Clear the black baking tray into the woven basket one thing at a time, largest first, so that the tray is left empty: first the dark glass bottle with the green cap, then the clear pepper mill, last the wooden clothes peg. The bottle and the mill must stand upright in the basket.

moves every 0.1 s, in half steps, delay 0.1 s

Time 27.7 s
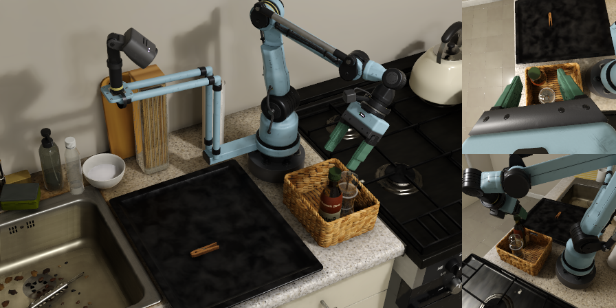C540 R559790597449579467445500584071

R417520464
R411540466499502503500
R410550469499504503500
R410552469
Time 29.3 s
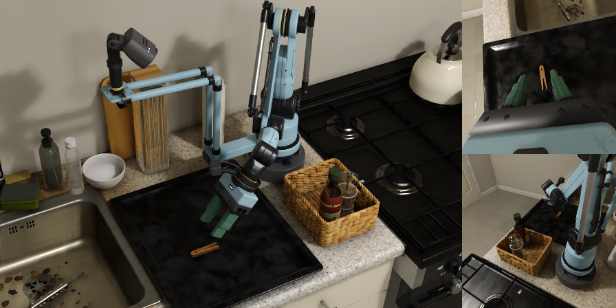C540 R483828571446579470452500588046

R483546494
R494532500
R500516500
R500506500
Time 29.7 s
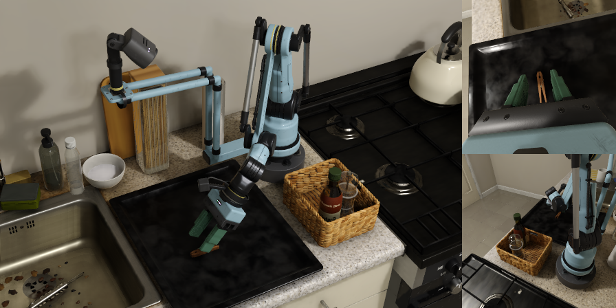C540 R480837571446579470452500588046

hold
hold
R500504500500502500486
R502508499
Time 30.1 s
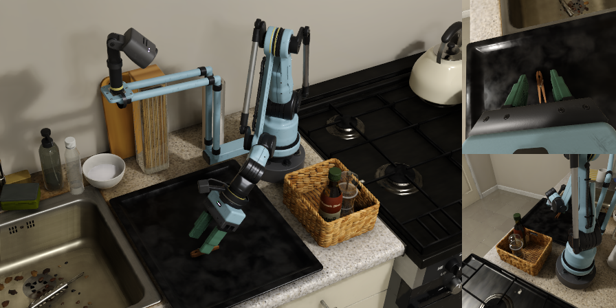C540 R480838571446579470452500588046

R502512499500500500500
R500514500
R500514500
R500514500
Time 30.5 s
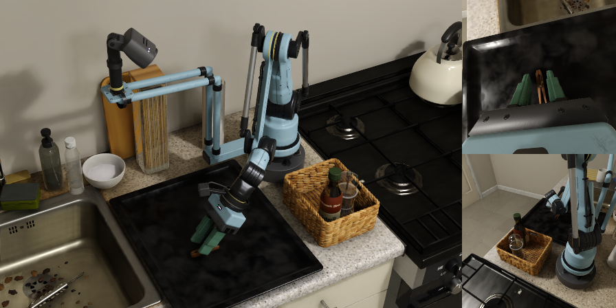C540 R480840570446579470452500588032

R500512500
R500508500
hold
hold
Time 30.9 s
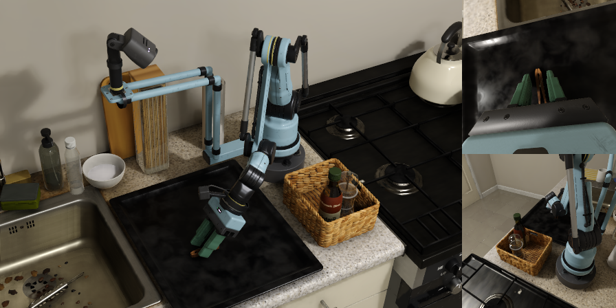C540 R480842570446579470452500588032

R500500500500500500468
hold
hold
hold
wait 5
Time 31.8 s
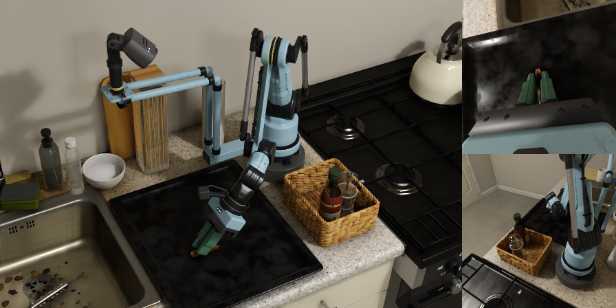C540 R480842570446579470452500588013

hold
R500498500
R500488500
R502474499
R508460503502500499500
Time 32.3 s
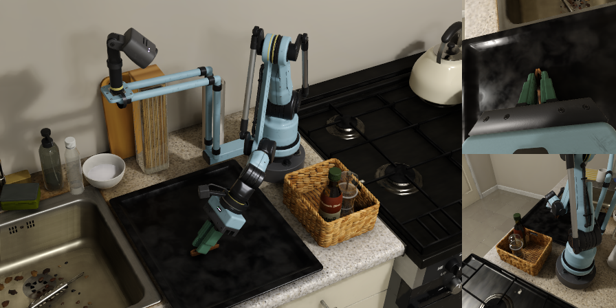C540 R480839570446579471452500588013

R515452511503500497500
R533452524503502492500
R552456533505502490500
R570464546507502486500
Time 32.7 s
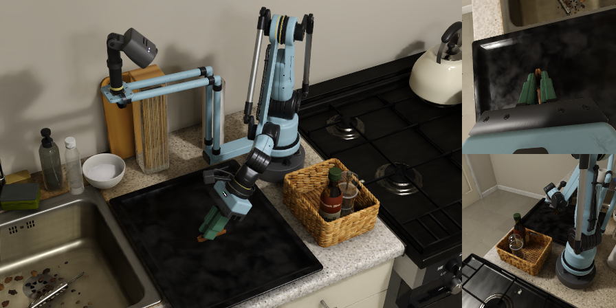C540 R488829575450582473453500588013

R581472554510502481500
R587474556510502481500
R587474556510504481500
R587474558509504479500
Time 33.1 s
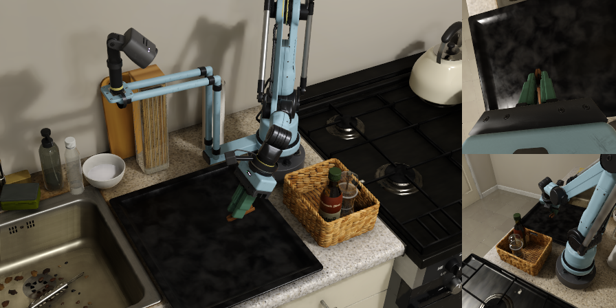C540 R506823587461590480455500589013

R587474558511502479500
R587472558511502479500
R589474557511504479500
R591480557511504479500
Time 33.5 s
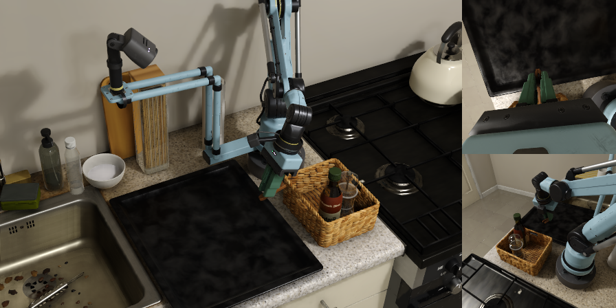C540 R525817599474596487457500590013

R592486554511504479500
R591494550511502479500
R586502543511502479500
R569506533510502481500
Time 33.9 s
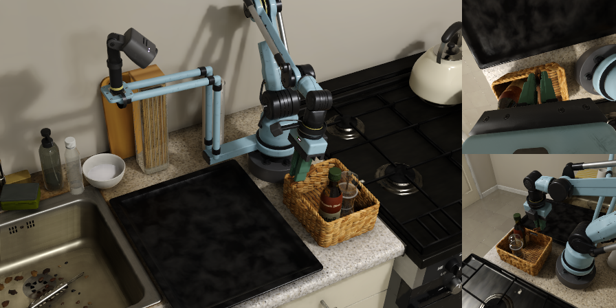C540 R544815610488599495459500591013

R547506522507502484500
R528504511
hold
R503500501
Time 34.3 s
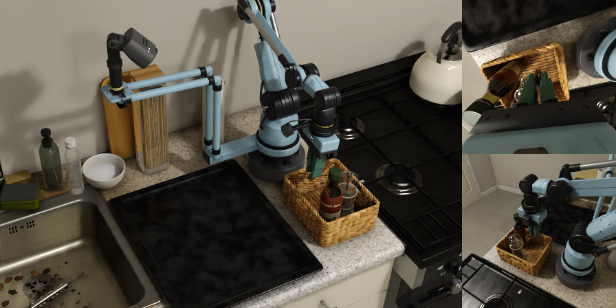C540 R551816613495600498460500591013

R500500500
R500502500
R500510500
R500520500
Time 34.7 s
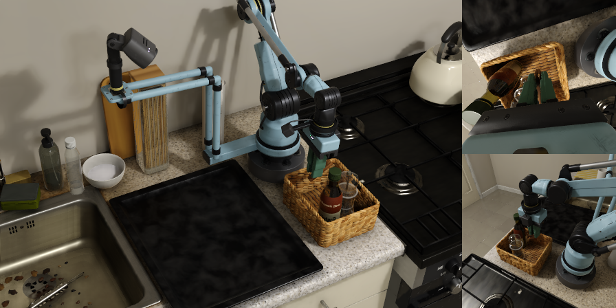C540 R551817613495600498460500591013

R500536500
R500548500
R500558500
R500560500
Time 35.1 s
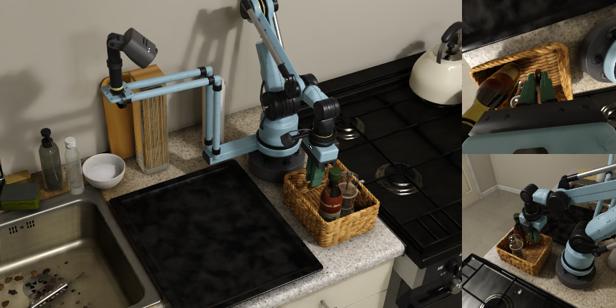C540 R551827613495600498460500591013

R500560500
R500554500
R500544500
R500536500
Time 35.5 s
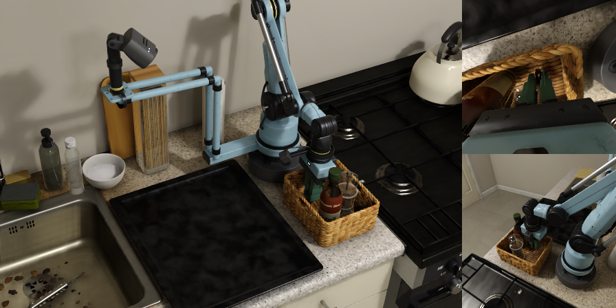C540 R551839613495600498460500591013

R500530500
R499522498
R497518499
R496516500498500501514
